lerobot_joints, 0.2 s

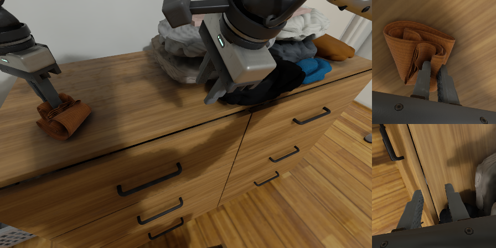R joints 103 43 -71 128 -89 94 -16, 375 -98 355, 40 18 -90, 89 17 43, 35. L joints 101 47 -87 93 99 -101 13, 469 230 295, 0 0 -100, 56 83 0, 12. Torso joints 221. Base. Camera 120 -14 524, 70 -12 -70, -17 -98 0
{"right_j1.pos": 102.5, "right_j2.pos": 43.1, "right_j3.pos": -70.7, "right_j4.pos": 128.1, "right_j5.pos": -88.6, "right_j6.pos": 93.6, "right_j7.pos": -16.1, "right_grip.pos": 32, "left_j1.pos": 101.3, "left_j2.pos": 46.7, "left_j3.pos": -86.5, "left_j4.pos": 93.2, "left_j5.pos": 98.6, "left_j6.pos": -101.2, "left_j7.pos": 13.5, "left_grip.pos": 11, "t1.pos": 220.6, "forward.pos": 0.0, "left.pos": 0.0, "turn_left.pos": 0.0}

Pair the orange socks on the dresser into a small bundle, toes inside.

{"right_j1.pos": 102.5, "right_j2.pos": 43.1, "right_j3.pos": -70.7, "right_j4.pos": 128.1, "right_j5.pos": -88.6, "right_j6.pos": 93.6, "right_j7.pos": -16.1, "right_grip.pos": 32, "left_j1.pos": 101.1, "left_j2.pos": 46.8, "left_j3.pos": -86.5, "left_j4.pos": 93.2, "left_j5.pos": 98.5, "left_j6.pos": -101.1, "left_j7.pos": 12.8, "left_grip.pos": 31, "t1.pos": 220.6, "forward.pos": 0.0, "left.pos": 0.0, "turn_left.pos": 0.0}
